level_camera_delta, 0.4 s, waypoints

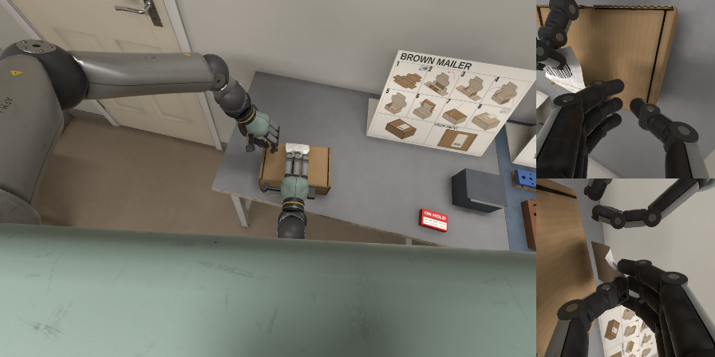R 87 669 372, 11 9 99, 0 -100 9, 0, tips 0 -7 144, 23 1 144, 0 6 148, -23 -1 145. L 4 690 434, 42 91 -3, -90 42 10, 7, tips 0 14 146, 23 -11 147, 0 -11 147, -23 -11 147. Base. Head 3 66. Camera 822, 0 91 41, 100 0 0

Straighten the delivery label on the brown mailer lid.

R501523493499500500500t500506497i500500500m500487494r500500500 L539485517502500524499t500499499i500500500m500500500r500500500 B500500500 E499499
